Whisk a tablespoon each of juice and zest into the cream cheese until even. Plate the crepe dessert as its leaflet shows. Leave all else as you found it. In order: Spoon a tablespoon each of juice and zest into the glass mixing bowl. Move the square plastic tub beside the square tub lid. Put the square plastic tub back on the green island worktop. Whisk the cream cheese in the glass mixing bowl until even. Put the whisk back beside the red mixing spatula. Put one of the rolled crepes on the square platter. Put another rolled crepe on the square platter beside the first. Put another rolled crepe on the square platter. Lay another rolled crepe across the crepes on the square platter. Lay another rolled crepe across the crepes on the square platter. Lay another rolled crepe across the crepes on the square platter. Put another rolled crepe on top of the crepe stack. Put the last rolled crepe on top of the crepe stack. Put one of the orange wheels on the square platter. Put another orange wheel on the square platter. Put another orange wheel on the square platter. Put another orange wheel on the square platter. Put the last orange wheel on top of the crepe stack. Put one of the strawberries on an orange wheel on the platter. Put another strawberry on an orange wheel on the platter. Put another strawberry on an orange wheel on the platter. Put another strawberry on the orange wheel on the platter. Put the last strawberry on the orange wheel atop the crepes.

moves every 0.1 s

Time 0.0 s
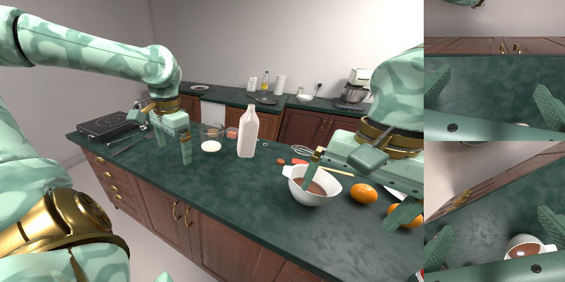C532 R560564295500600500428500569110e598514232 L475567340501600501428500570110e411498310 E543531

hold
E490500
E467500
E433501
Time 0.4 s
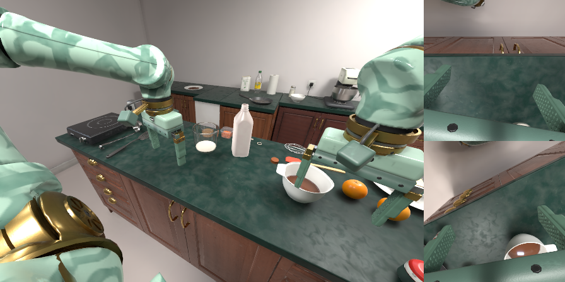C532 R558564297500600500425500567110e598514236 L471567339501600501426500567110e408498307 E541531

E399501
E374501
E364501
E370501
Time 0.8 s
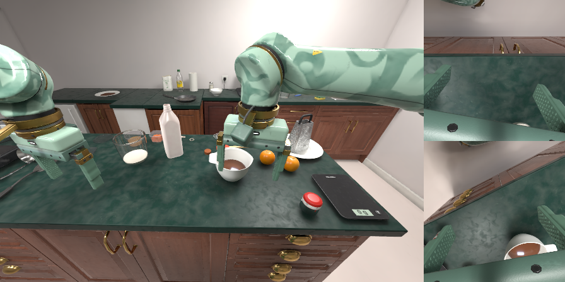C532 R515564317500600500402500519110e580514284 L419566309500600501402500520110e381497249 E510532

E393501
E428501
hold
hold
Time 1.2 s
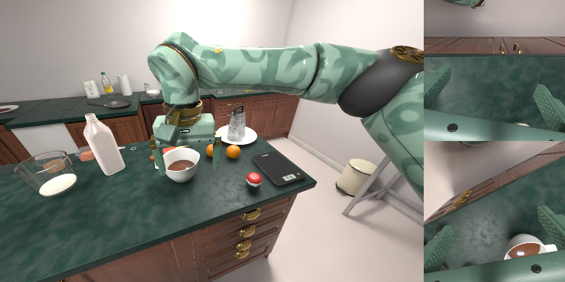C532 R488564317500600500401500489110e560514306 L399566281500600501401500490110e380497212 E493532

hold
hold
hold
hold
R513499500499506502500 L500497504499506504500
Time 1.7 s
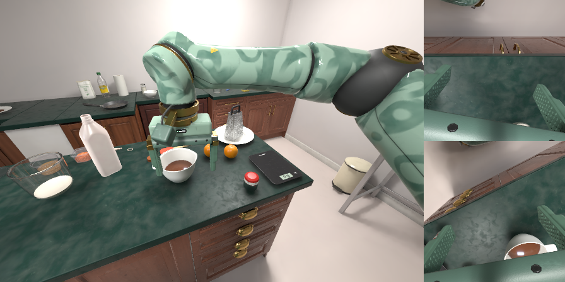C532 R487564317500600500401500488110e559514307 L398566279500600501401500489110e381497210 E492532

R527498500498513505500 L499494509498513508500
R545497501496520509500 L500490515497521512500
R555496501495524511500 L500487519496526515500
R560495501495527511500 L499486520496529517500e506492528
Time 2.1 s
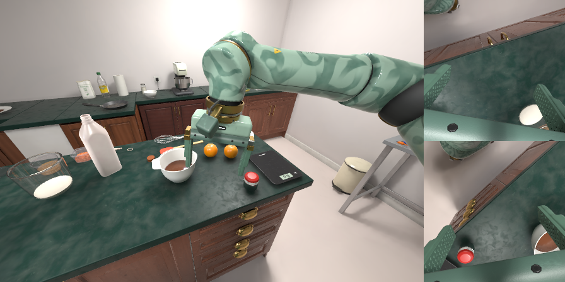C532 R505562317486599497403486518110e580519306 L398562286481598499404481521110e383493218 E492532

R561494501495528511500 L498486521496529517500e502497526
R560495501494528511500 L498486522496529517500e504497523
R561495501494528511500 L498486523496530517500
R561495502494528511500 L500485523496529517500
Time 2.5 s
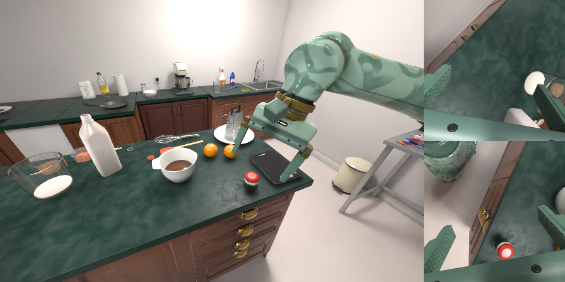C532 R531560318469595500421474555110e609528294 L397556295458591507428463559110e386491229 E492532

R562494503494528511500 L500485523496529517500e501501517
R561495504494528511500 L499485523496529517500e494508516
R560496506494528511494 L498486524496530517500e494509514
R561497509495529511500 L499485524496530517500e496507511
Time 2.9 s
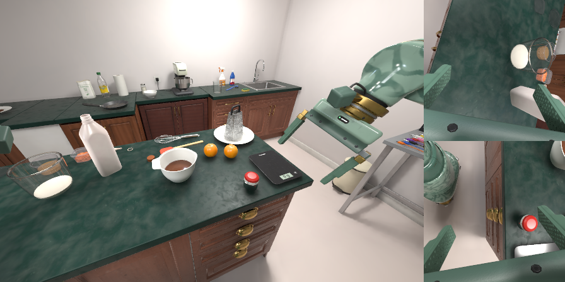C532 R556558320454589508454469583110e629537272 L397550305443579523470454583110e386493236 E492532

R562497511495528511500 L502485524497529517500e495507509
R562498512495528511500 L502485524497529517500e492510508
R562500514495528511494 L502485525496530517500e490513506
R561501516495528511500 L502485525496529517500e488516504
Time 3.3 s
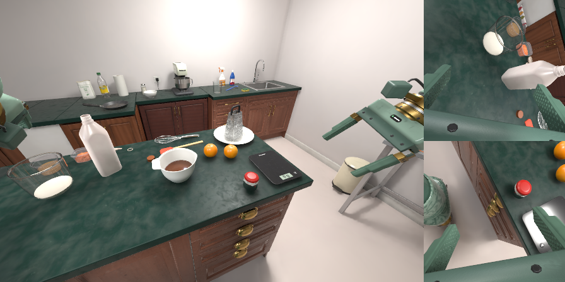C532 R582558325446581522496471596098e636543253 L398544315439566544518457588110e383497239 E492532

R561501518495528511494 L503485525496529517500e487518503
R562501519495528511500 L504486525496529517500e485520502
R562502518495528511494 L504486524497529517500e484522500
R562502518495528511500 L504486524497529517500e484523499
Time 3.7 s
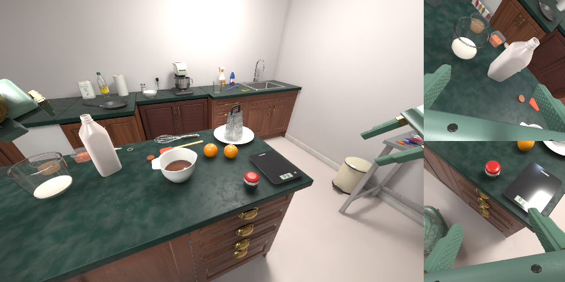C532 R608559332445574539538481590086e638546244 L400538326447554565561471574110e377504240 E492532

R562502518495528510494 L505486523496530517500
R562502519495527510500 L505486523496529517500
R560502518495526510494 L505487522497528516500
R550501515496523508500 L505489519497524513500
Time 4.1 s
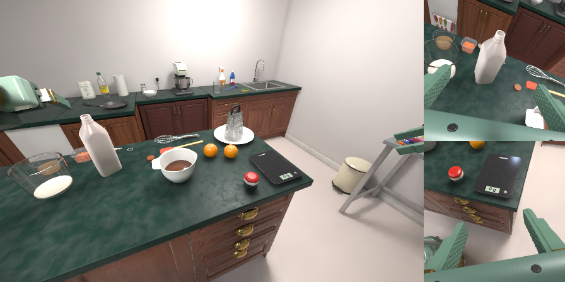C532 R633560338451569553571496570074e638546243 L402532335465548580590493544110e372512239 E492532

R536501511497517506494 L504492513498517510500
R520500507499510503500 L502495507499510506500
R507500503500503501494 L501498502
hold
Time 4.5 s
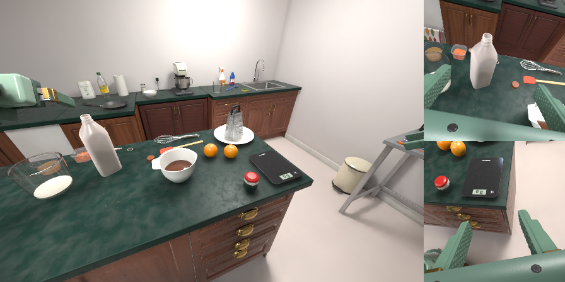C532 R640560340454568558579501562062e638546245 L403531338471547584595500532110e371514239 E492532

R499499500500500499494
hold
R500499500500500500494
hold
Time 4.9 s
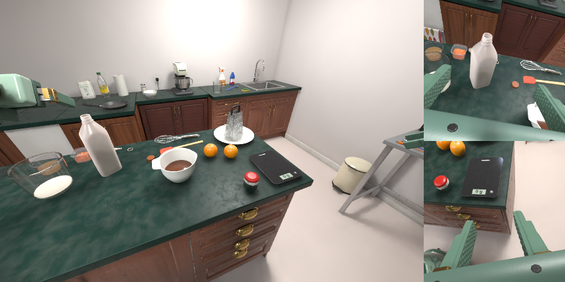C532 R640560340455568558579500561050e638546245 L403531338471547584595500532110e371515239 E492532

R500500500500500500494
hold
R500500499500500500494
hold
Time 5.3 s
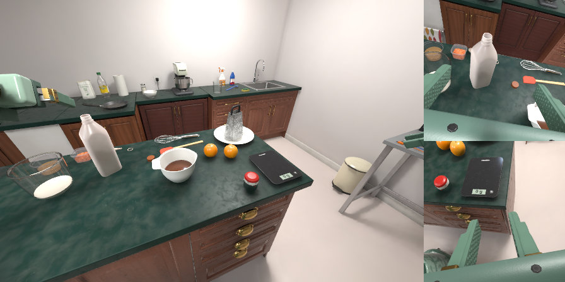C532 R640560340455568558579500561038e638546245 L403531338471547584595500532110e371515239 E492532

R499499500500500500494
R499501500 L500502500
R500507501500500500494e500505500 L500508500e504496496
R500515500e500512500 L500516501e507496493
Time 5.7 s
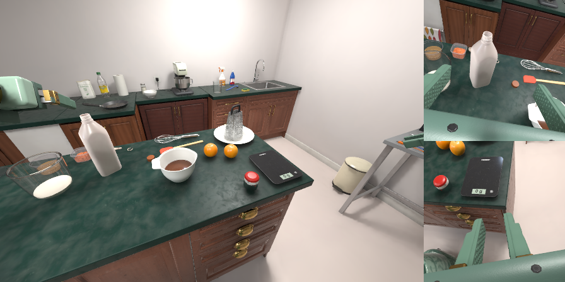C532 R640560340455568558579500561026e638544245 L403532338471547584595500532110e371512238 E492532

R500523501500500500494e500517500 L500522501499500500500e509499492
R500526501e500517498 L499527501e508503494
R500526500e500516498 L499526500e507506495
R500523499500500500500e500515498 L500524499e506508496
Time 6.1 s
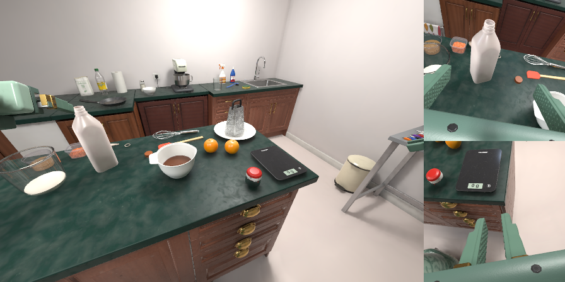C532 R641562337455568557579501561020e638542241 L403533335471547583595500532110e375504232 E492532

R500522499e499515499 L500523499e506510497
R500521500e499515499 L500521500e505512498
R500520500e499515500 L500521500e505513498
R500520500e499515499 L500521500e506512497
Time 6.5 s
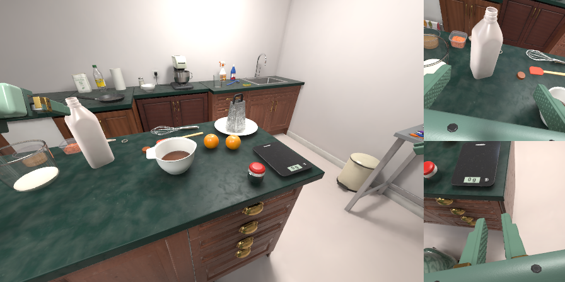C532 R641562334455568557579501561020e638540237 L404533332471547583595500532110e377501227 E492532

R500522499e498513499 L499522499e507511497
R500521499e498512498 L500521499e507511496
R500519499e497509498 L500519499e509509495
R500516499e497508498 L500515498e511508493
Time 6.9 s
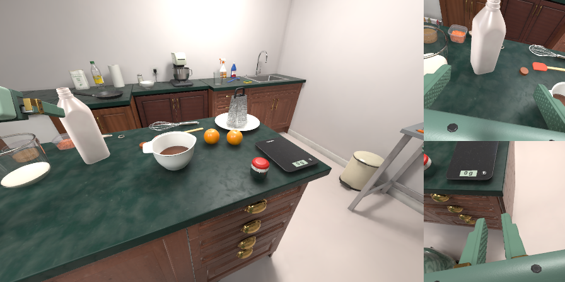C532 R642561330455568557579501561020e638536232 L404533327471547583595500532110e381496222 E492532

R500509498e497504499 L500508497e513503492
R500501498501500500500e498498498 Le511496493
L500499498501500500500
hold
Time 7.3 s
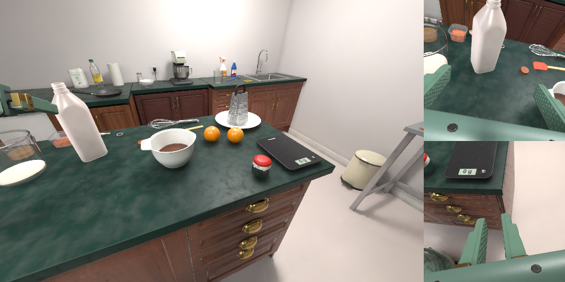C532 R642559327455568558579500561020e637531230 L405530325471546584595500532110e385491217 E492532

hold
hold
B501501502
B503503510
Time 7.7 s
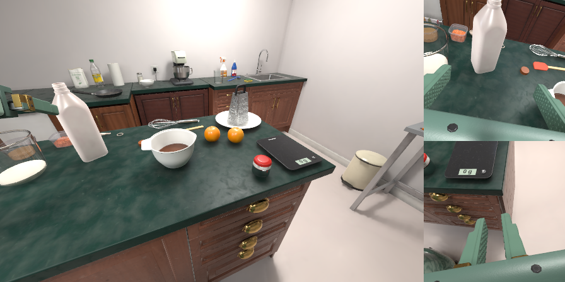C532 R642559327455568558579500561020e637531229 L405530325471546584595500532110e385492217 E492532

B507506524
B511510539
B514514551
B517517562
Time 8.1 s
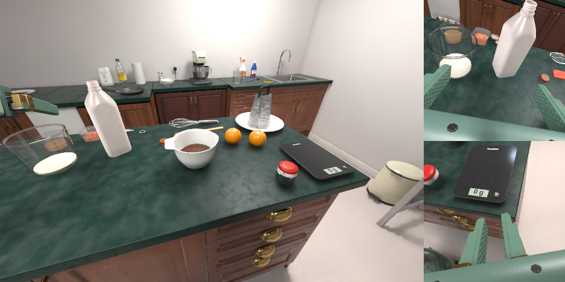C532 R642559327455568558579500561020e638531226 L405530325471547584595500532110e386491219 E492532

B519519570
B521521575
B521522577
B521522577
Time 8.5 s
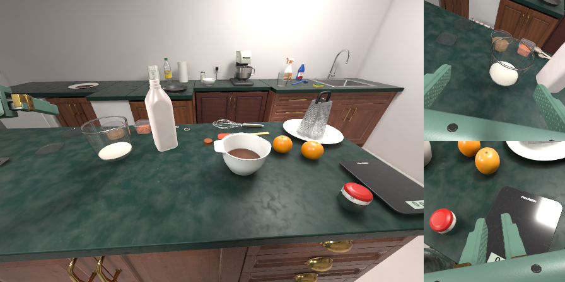C532 R642559327455568558579500561020e639531225 L405530325471547584595500532110e386491219 E492532

B520520572
B518518566
B515515557
B513512546
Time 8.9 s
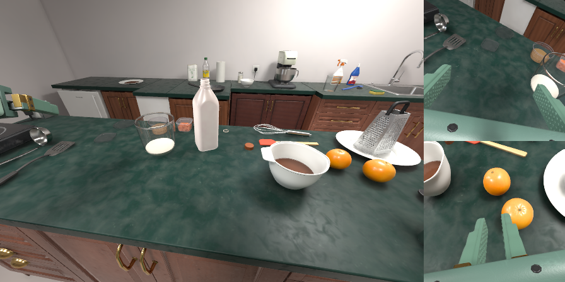C532 R642559327455568558579500561020e638531227 L405530325472547584595500532110e386492218 E492532

B510509533
B505505518
B503502509
B505501512
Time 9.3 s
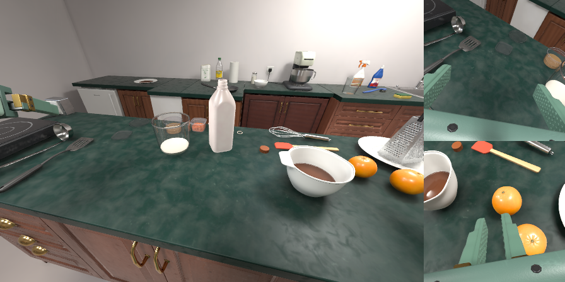C532 R642559327455568558579500561020e637531230 L405530325472546584595500532110e385492217 E492532

B510501525
B516503541
B521504553
B525506563
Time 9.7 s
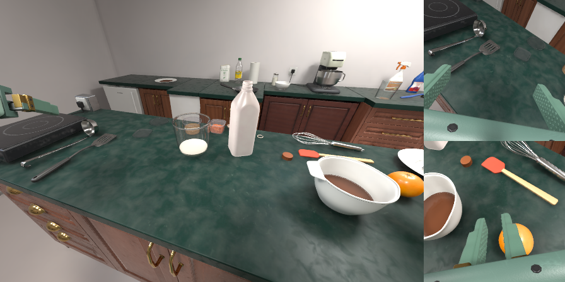C532 R642559327455568558579500561020e638531225 L405530325471547584595500532110e385492219 E492532

B528506571
B529507574
B530507577
B529507575
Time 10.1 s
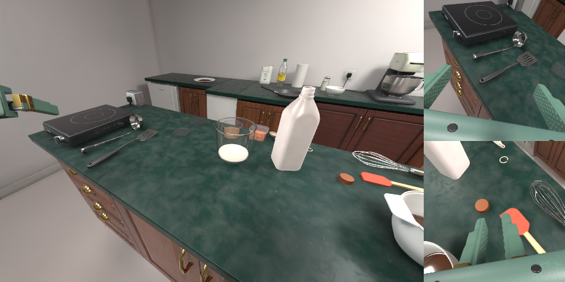C532 R642559327455568558579500561020e638531224 L405530325471547584595500532110e386492219 E492532

B527506570
B524506561
B520505551
B515503539
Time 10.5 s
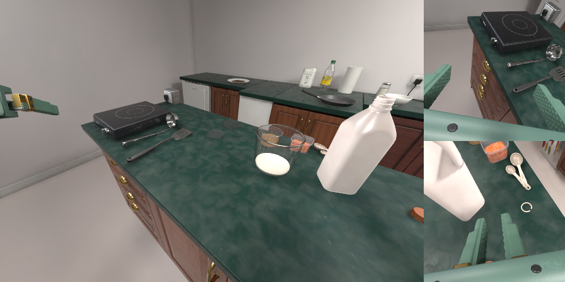C532 R642559327455568558579500561020e638531227 L405530325472547584595500532110e385492217 E492532

B510502525
hold
hold
hold
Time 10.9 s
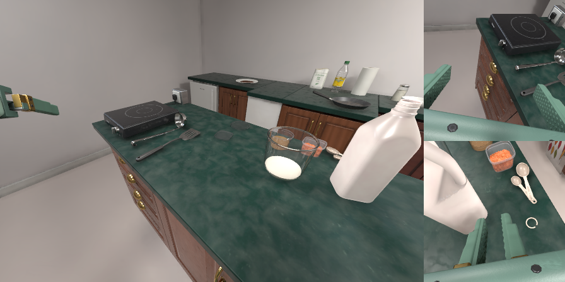C532 R642559327455568558579500561020e637531230 L405530325472547584595500532110e385492217 E492532

hold
hold
hold
hold
